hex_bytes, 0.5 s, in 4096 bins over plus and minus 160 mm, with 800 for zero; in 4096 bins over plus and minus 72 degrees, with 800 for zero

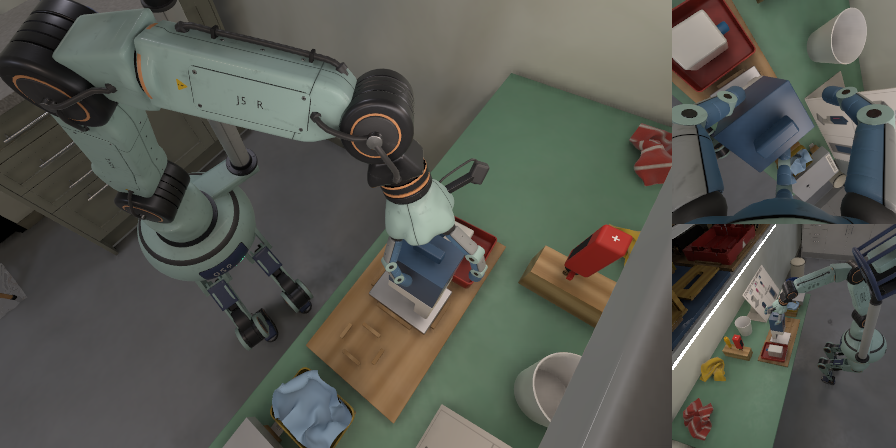R 98 472 190, 33 90 -28, -19 -23 -96, 96, tips 0 -56 147, 48 28 147, -48 28 147. Base. Camera 722, -11 87 48, 99 12 0

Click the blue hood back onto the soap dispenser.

6CF74237180080080052D800800800800800800800800800800800800
